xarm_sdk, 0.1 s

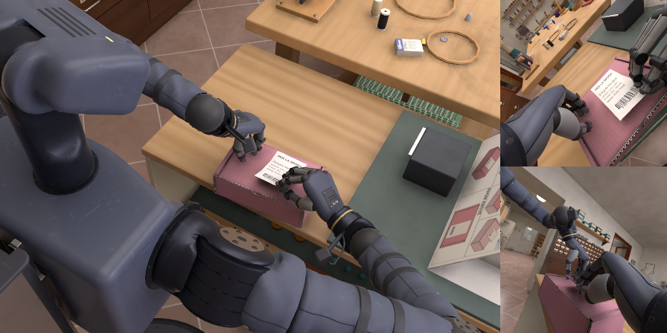R 425 -136 904, 13 84 -53, 40 45 80, 0, tips 16 38 124, 21 51 126, 4 50 125, -12 48 122, -28 49 110. L 476 -19 885, 0 -1 -100, -97 24 -1, 16, tips 15 -31 124, 21 -62 125, 4 -62 125, -12 -62 122, -27 -65 109. Base. Camera -187 -395 1800, 54 30 -78, 51 -86 3
right.set_servo_cartesian([425.0, -136.4, 904.4, 123.7, -15.9, 161.1])
right.set_gripper_position(0)
right.move_thumb(15.8, 38.1, 123.6)
right.move_index(20.8, 51.1, 125.5)
right.move_middle(4.1, 50.0, 125.4)
right.move_ring(-12.4, 47.7, 121.8)
right.move_little(-28.0, 49.1, 109.6)
left.set_servo_cartesian([475.6, -19.4, 885.0, -179.7, -0.3, -103.9])
left.set_gripper_position(139)
left.move_thumb(14.6, -31.5, 124.0)
left.move_index(20.5, -62.4, 125.4)
left.move_middle(4.3, -62.1, 125.4)
left.move_ring(-12.5, -62.1, 121.7)
left.move_little(-27.5, -64.5, 109.3)
base.move(0.0, 0.0, 0.0)

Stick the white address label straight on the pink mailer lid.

right.set_servo_cartesian([425.8, -139.2, 904.0, 123.9, -16.1, 160.9])
right.move_thumb(15.8, 44.5, 121.2)
right.move_index(20.4, 45.0, 123.0)
right.move_middle(4.3, 47.4, 123.9)
right.move_ring(-12.4, 45.7, 120.8)
left.set_servo_cartesian([476.0, -17.7, 879.4, -180.3, 0.0, -103.6])
left.set_gripper_position(168)
left.move_thumb(14.4, -31.4, 124.0)
left.move_index(20.9, -65.7, 126.5)
left.move_middle(4.1, -64.6, 126.8)
left.move_ring(-12.5, -62.0, 121.7)
left.move_little(-27.5, -63.9, 109.3)
base.move(-0.1, 0.0, 0.0)
